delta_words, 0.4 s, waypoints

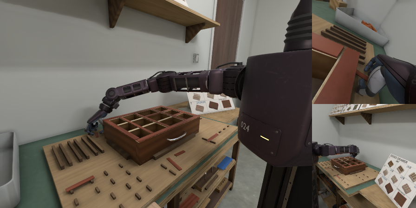R -273 303 602, 8 98 -16, -89 0 -45, 13, tips 14 21 91, 14 57 91, 6 36 62, -8 34 55, -18 32 50. Base. Camera 322, 0 25 97, 100 0 0

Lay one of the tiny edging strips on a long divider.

R down 2 close 5t501505500i501495500m500500500r500500500l500500500 B500500500
